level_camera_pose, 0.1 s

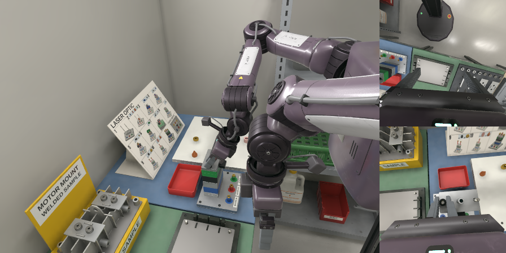R 10 617 682, -48 86 15, 29 0 96, 16. L 108 479 349, 0 100 0, -12 0 -99, 110. Base. Camera 782, -5 56 83, 100 9 0
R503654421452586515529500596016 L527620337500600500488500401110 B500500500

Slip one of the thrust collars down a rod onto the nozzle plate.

R502654421452586515529500596031
